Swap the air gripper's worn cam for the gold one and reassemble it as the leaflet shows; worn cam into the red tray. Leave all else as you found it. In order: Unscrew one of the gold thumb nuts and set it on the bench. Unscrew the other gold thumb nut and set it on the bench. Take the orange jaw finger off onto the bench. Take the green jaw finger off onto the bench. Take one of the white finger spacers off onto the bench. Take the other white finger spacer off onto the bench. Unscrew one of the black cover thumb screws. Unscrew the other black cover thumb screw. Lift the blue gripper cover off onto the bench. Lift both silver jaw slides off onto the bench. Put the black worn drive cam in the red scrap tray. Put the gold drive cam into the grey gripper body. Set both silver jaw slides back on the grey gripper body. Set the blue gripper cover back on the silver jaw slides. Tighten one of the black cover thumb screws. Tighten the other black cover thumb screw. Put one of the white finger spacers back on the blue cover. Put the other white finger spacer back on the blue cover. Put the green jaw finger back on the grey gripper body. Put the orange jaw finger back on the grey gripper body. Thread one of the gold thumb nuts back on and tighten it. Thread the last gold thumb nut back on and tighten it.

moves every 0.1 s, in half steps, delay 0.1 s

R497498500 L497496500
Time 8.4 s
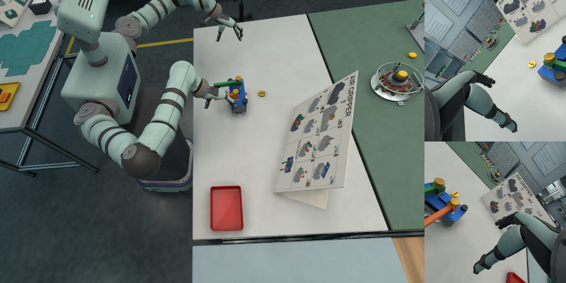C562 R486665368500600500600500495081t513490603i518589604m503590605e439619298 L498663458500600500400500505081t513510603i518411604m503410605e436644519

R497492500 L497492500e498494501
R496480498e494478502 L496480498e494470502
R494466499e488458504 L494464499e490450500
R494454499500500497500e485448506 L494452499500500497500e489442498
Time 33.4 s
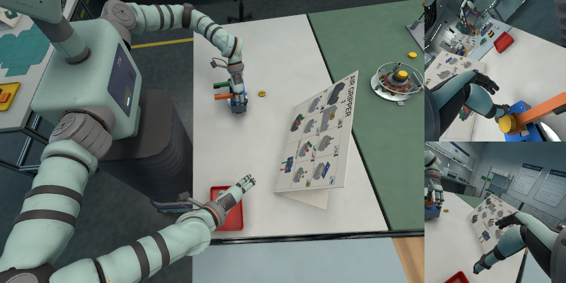C562 R497658290513585551587466535081t513490603i518589604m503590605e420585234 L503682389500600500476500597037t516484604i518435605m504435605e455640469

L510498525t496502500
L501498529t498504500
L492498527t500505500
L483498524t502507501
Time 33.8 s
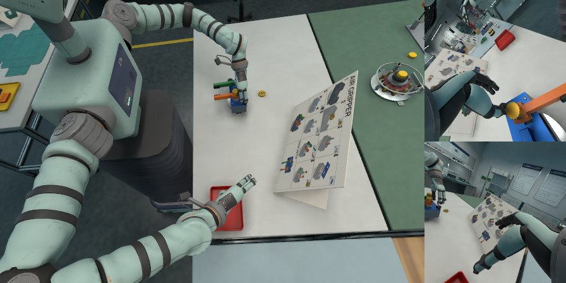C562 R497658290513585551587466535081t513490603i518589604m503590605e420585234 L507682393500600500476500597034t510481604i518435605m504435605e454639471

L476498517t503507501
L471498508t505507501
L472498498t507504500
L476496487t508500500
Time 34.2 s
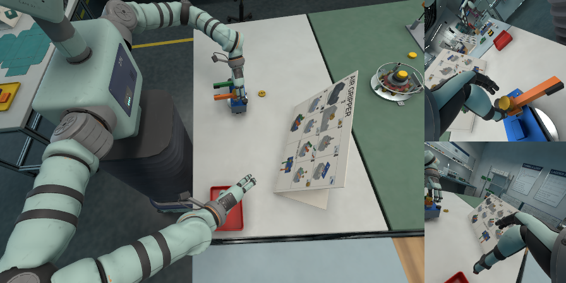C562 R497658290513585551587466535081t513490603i518589604m503590605e420585234 L503683397500600500476500597043t507490604i518435605m504435605e451638474

L484496477t506498500
L493498473t504496500
L504498475t500496500
L513496481t498496500
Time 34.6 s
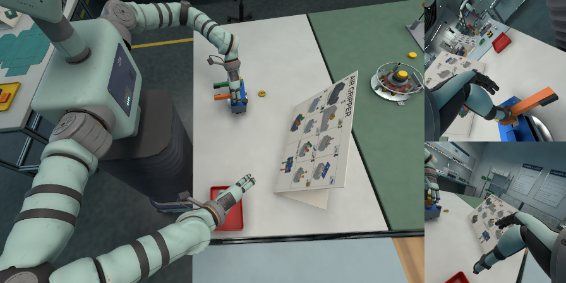C562 R497658290513585551587466535081t513490603i518589604m503590605e420585234 L499682393500600500476500597044t516491605i518435605m504435605e451639473

L516498488t497497500
L519498496t496497500
L522498507t494498500
L522498517t493500500
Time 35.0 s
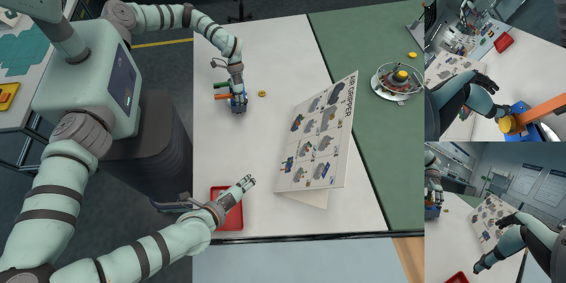C562 R497658290513585551587466535081t513490603i518589604m503590605e420585234 L503682389500600500476500597038t518485605i518435605m504435605e455639470

L514498527t492503500
L505500531t494505500
L493500532t495508500
L482498527500500500500t498508500
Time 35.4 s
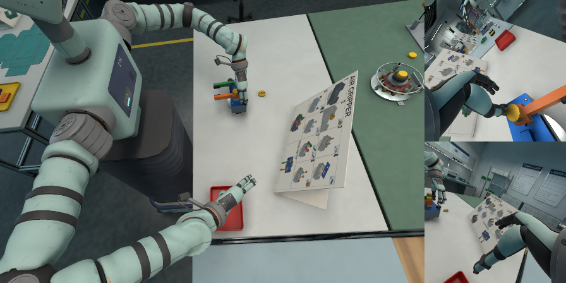C562 R497658290513585551587466535081t513490603i518589604m503590605e420585234 L507682393500600500476500597034t511481604i518435605m504435605e454639471

L476496517t501507500
L473496507t504504500
L475498496t505502500
L478498486t505499500
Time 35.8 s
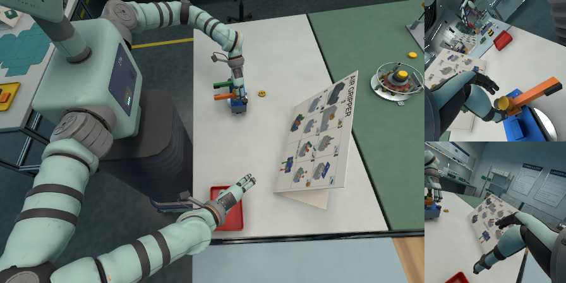C562 R497658291513585551587466535081t513490603i518589604m503590605e420585234 L503682397500600500476500597043t508491604i518435605m504435605e451638474

L486496480t505497500
L495496476t504495500
L504496475
L512498479t501495501
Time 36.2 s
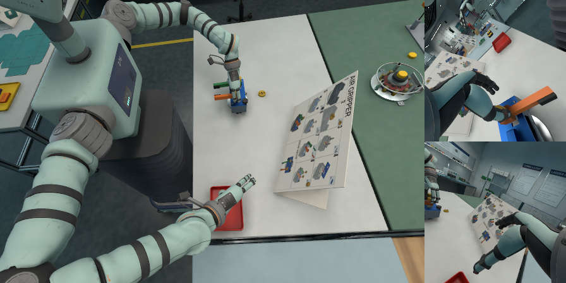C562 R497658290513585551587466535081t513490603i518589604m503590605e420585234 L500682393500600500476500597044t514491604i518435605m504435605e452639473

L518498487t499496501
L521496495t497496500
L522498507t495498500
L520498518t494500500
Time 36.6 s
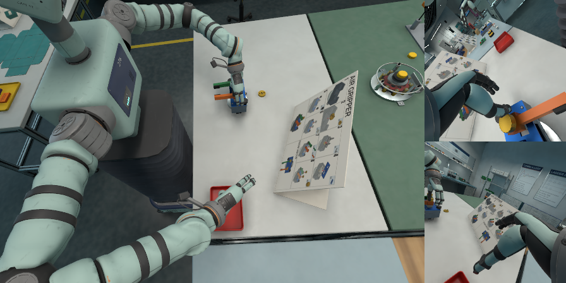C562 R497658290513585551587466535081t513490603i518589604m503590605e420585234 L503682389500600500476500597038t518485605i518435605m504435605e455639470

L511498526t494503500
L503500532t494505500
L493500532t495508500
L484500526t497510500
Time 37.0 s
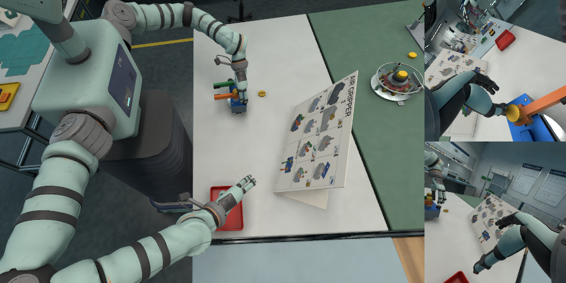C562 R497658290513585551587466535081t513490603i518589604m503590605e420585234 L506682393500600500476500597032t512479604i518435605m504435605e455638471

L477498519t500511501
L473498510t503510501
L472498498t506507501
L475496489t507502500
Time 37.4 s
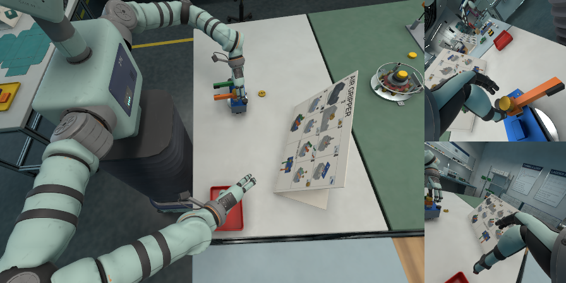C562 R497658291513585551587466535081t513490603i518589604m503590605e420585234 L503682397500600500476500597043t507490604i518435605m504435605e451638474

L486496480t506498500
L495498476t503496500
L503498476t500495500
L511498480t499494500
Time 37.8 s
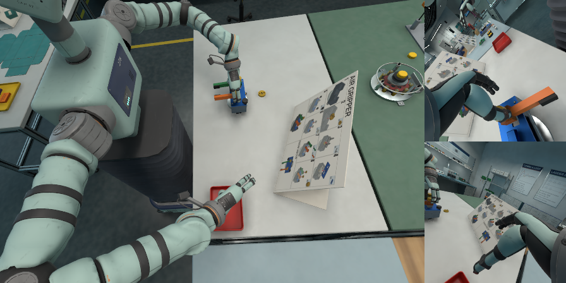C562 R497658290513585551587466535081t513490603i518589604m503590605e420585234 L500682393500600500476500597045t514492604i518435605m504435605e452638473

L518498487t498494500
L521496495
L523496505t494495500
L522498517t493498500
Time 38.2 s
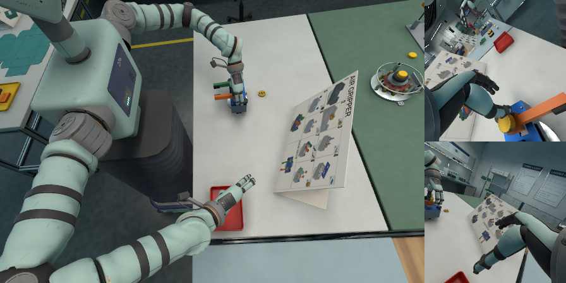C562 R497658290513585551587466535081t513490603i518589604m503590605e420585234 L503682389500600500476500597039t518486605i518435605m504435605e455639470

L514498527t492502500
L506498533t493505500
L493500532t495508500
L482498527t499507500
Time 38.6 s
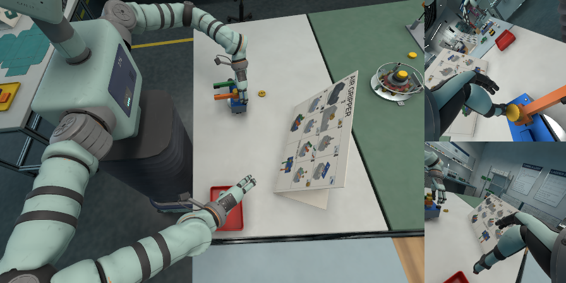C562 R497658290513585551587466535081t513490603i518589604m503590605e420585234 L507682393500600500476500597034t511481604i518435605m504435605e455638471

L477496516t501506500
L474496509t503504500
L479500515t505502500
L487502519t506500500
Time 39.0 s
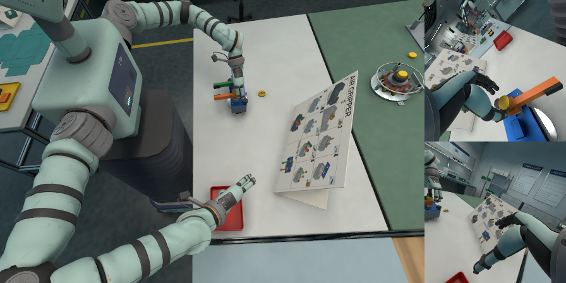C562 R497658291513585551587466535081t513490603i518589604m503590605e420585234 L503682397500600500476500597042t508489604i518435605m504435605e451637475

L494500516t503499500
Lt501498500
hold
hold
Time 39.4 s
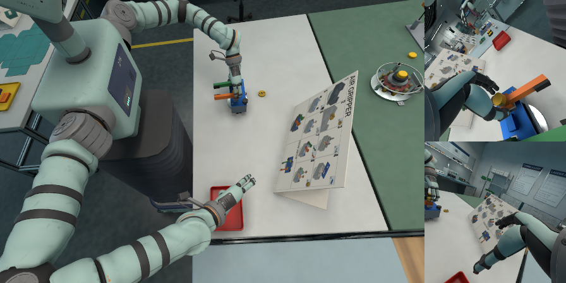C562 R497658290513585551587466535081t513490603i518589604m503590605e420585234 L501683400500600500476500597042t513489604i518435605m504435605e449637477

hold
hold
L497498500
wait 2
L504496488
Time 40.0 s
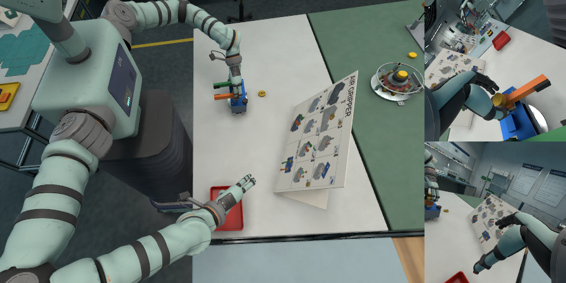C562 R497658290513585551587466535081t513490603i518589604m503590605e420585234 L501683400500600500476500597041t513488604i518435605m504435605e449637477

L507494475
L497494478
L487496482
L488496479t501496500
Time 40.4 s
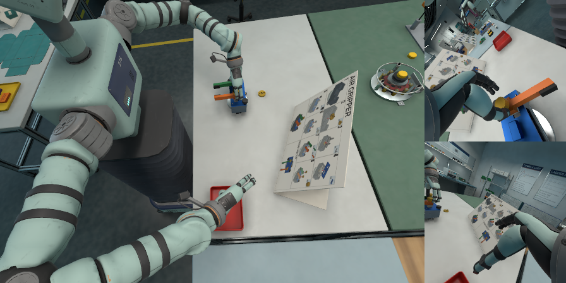C562 R497658290513585551587466535081t513490603i518589604m503590605e420585234 L502682396500600500476500597043t512491604i518435605m504435605e451638475

L491496474t502493500
L500496473t501490500
L511496475t500489500
L520498483t498489500e515510480
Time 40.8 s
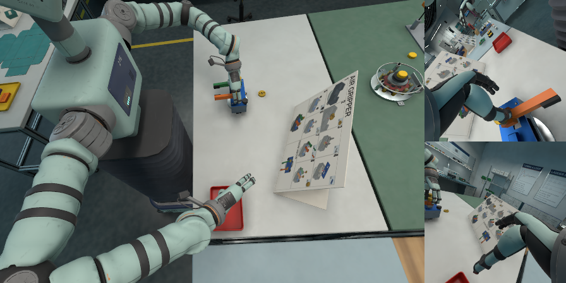C562 R497658291513585551587466535081t513490603i518589604m503590605e420585234 L500682392500600500476500597045t515492604i518435605m504435605e453638472

L525498494
L523498505t495496500
L517496517t497502500
L507496524t499505500
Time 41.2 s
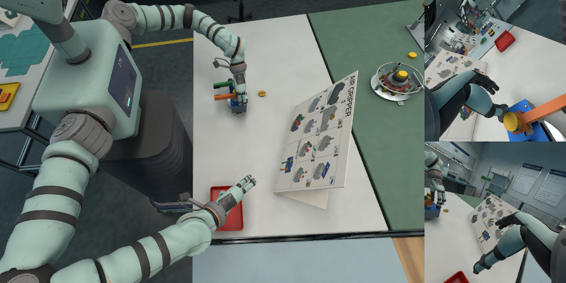C562 R497658290513585551587466535081t513490603i518589604m503590605e420585234 L505682389500600500476500597034t513482604i518435605m504435605e456639469

L499496526t500505500
L491498526t501505500
L485498523t502505500
L477498516t503506500
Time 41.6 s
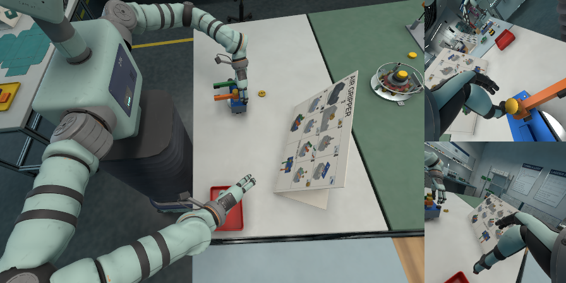C562 R497658290513585551587466535081t513490603i518589604m503590605e420585234 L507682394500600500476500597036t510483604i518435605m504435605e454639471

L474498509t505506501
L472498498
L474496487t507501500
L484496477t505497500
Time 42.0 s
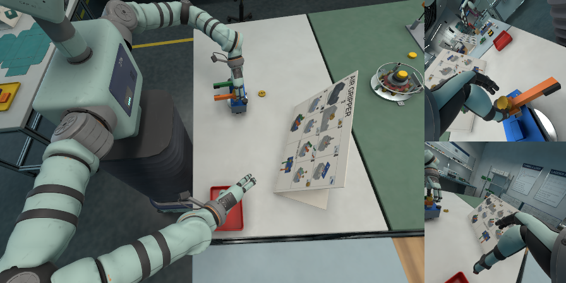C562 R497658291513585551587466535081t513490603i518589604m503590605e420585234 L502682397500600500476500597045t511492605i518435605m504435605e451638474

L496498473t503496500
L505498477t500496500
L512498479t498496500
L518498487t497496500
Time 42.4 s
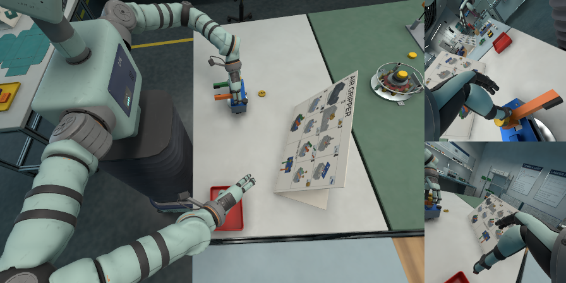C562 R497658290513585551587466535081t513490603i518589604m503590605e420585234 L501682391500600500476500597043t517490605i518435605m504435605e453639472

L522496497t495496500
L520498508t494498500
L520498518t493500500
L513498525t493503500
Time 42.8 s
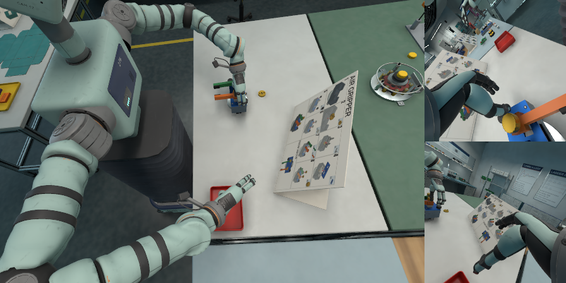C562 R497658290513585551587466535081t513490603i518589604m503590605e420585234 L505682389500600500476500597036t517483605i518435605m504435605e456639469

L504498529
L492498527t499504500
L483498524
L477496516t502503500
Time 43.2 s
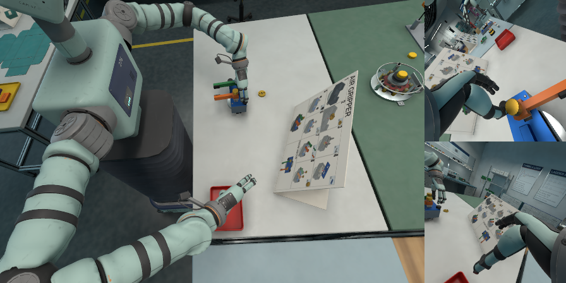C562 R497658290513585551587466535081t513490603i518589604m503590605e420585234 L507682395500600500476500597038t510485604i518435605m504435605e454638471

L475496510t504503500
L479500515t506502500
L485502520t507500500
L492500516t503499500
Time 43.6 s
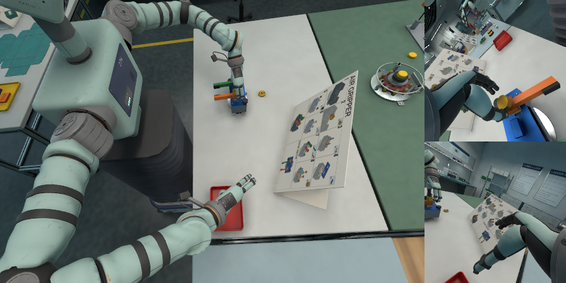C562 R497658290513585551587466535081t513490603i518589604m503590605e420585234 L502682398500600500476500597042t511489604i518435605m504435605e450638475

Lt500498500
hold
hold
hold
